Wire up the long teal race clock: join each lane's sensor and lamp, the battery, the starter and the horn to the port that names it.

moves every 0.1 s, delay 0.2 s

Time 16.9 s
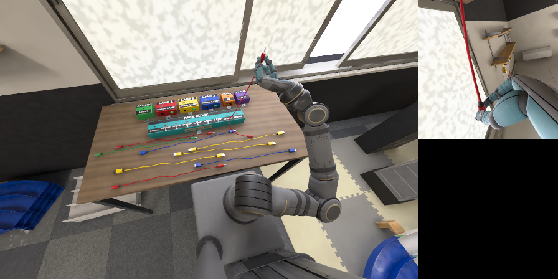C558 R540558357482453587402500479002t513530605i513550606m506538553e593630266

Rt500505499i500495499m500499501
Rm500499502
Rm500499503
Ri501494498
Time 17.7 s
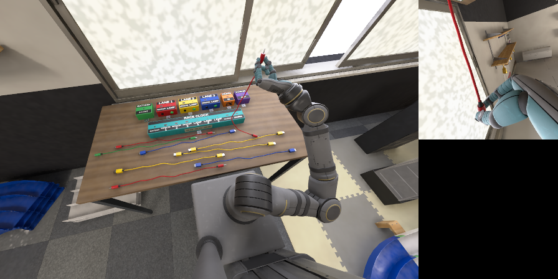C558 R540559357482454587402500479002t513529605i513550606m506537556e593631266

hold
hold
hold
hold
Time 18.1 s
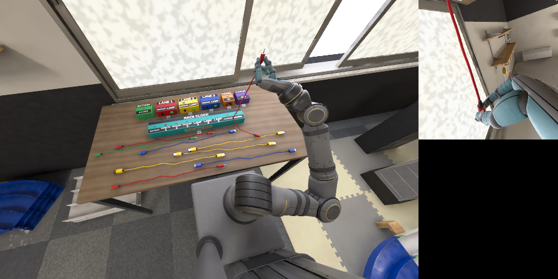C558 R540559357482454587402500479002t513529605i513550606m506537556e593631266

hold
hold
hold
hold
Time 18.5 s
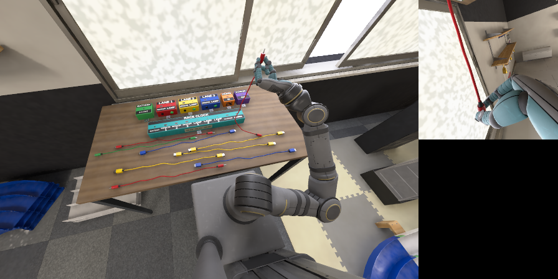C558 R540559357482454587402500479002t513529605i513550606m506537556e593631266

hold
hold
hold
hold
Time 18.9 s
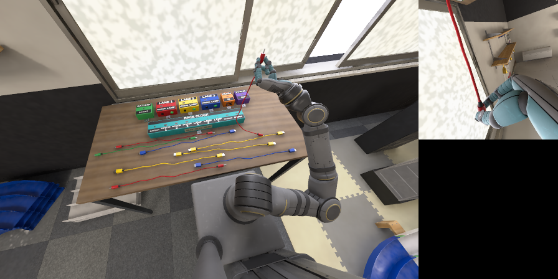C558 R540559357482454587402500479002t513529605i513550606m506537556e593631266

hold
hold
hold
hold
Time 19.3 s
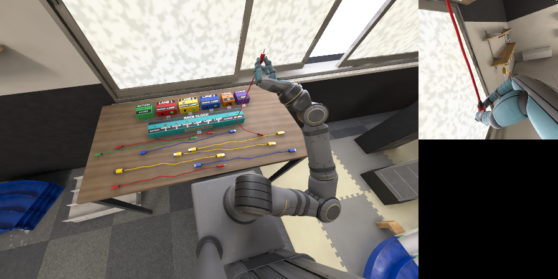C558 R540559357482454587402500479002t513529605i513550606m506537556e593631266

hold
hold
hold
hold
